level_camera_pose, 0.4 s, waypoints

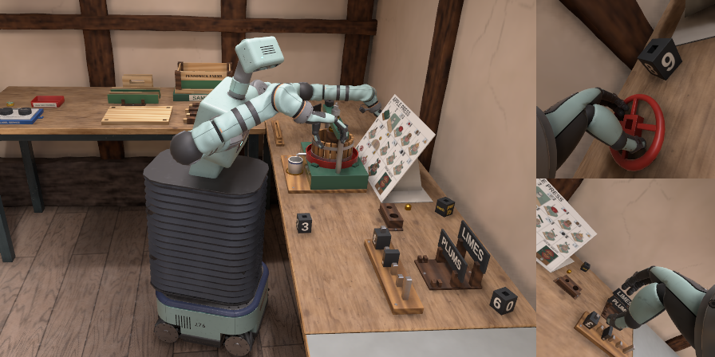R 198 578 1330, 34 94 1, 94 -34 5, 48, tips 13 9 104, 18 70 105, 3 69 105. L 553 892 2160, 1 100 0, -94 0 34, 52, tips 13 -7 105, 17 -72 105, 4 -70 105. Base. Camera 1689, 1 47 88, 100 -3 0
R549644583534594501594466505048t500500500i500500500m500500500 L638723790501600500406500534052t500500500i500500500m500500500 B500500500

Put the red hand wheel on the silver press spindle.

Ri500500499 L638723790500600500406500534040t500494500i500507500m500507500
